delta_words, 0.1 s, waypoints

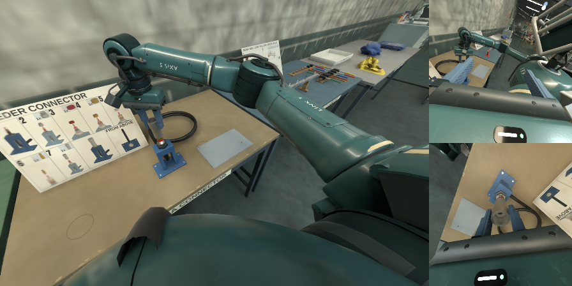R -200 301 370, 1 100 0, -99 1 10, 35. L -285 37 -39, 68 7 73, 73 -9 -67, 110. Base. Head -21 47. Camera 534, 0 73 69, 100 0 0

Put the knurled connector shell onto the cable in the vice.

R down 1 cw 14 close 35 L near 1 tipaway 0 B500500500 E505499
